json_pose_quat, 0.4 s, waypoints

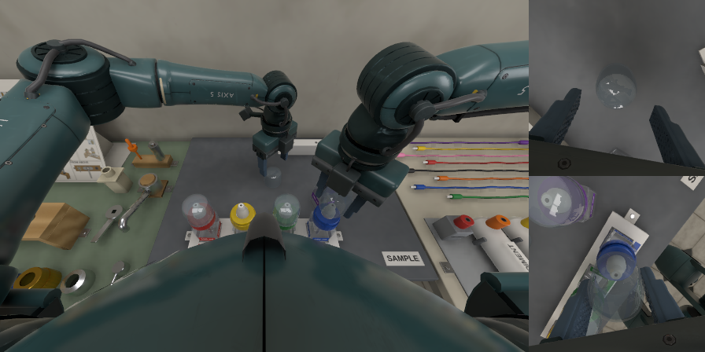R 281 -130 184, 0 0 -100, -71 -71 0, 50. L 460 -28 86, 1 -1 -100, 70 -71 1, 75. Base. Head 0 52. Camera 104 0 482, 62 0 -79, 0 -100 0
{"right": {"position": [0.281, -0.130, 0.184], "rotation": [0.001, 0.924, -0.382, -0.001], "gripper": 0.050}, "left": {"position": [0.460, -0.028, 0.086], "rotation": [0.004, 0.925, 0.380, 0.002], "gripper": 0.075}, "base": [0.000, 0.000, 0.000], "head": [-0.001, 0.906]}

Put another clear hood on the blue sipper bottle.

{"right": {"position": [0.281, -0.129, 0.157], "gripper": 0.060}, "left": {"position": [0.460, -0.028, 0.030]}, "head": [-0.003, 0.905]}
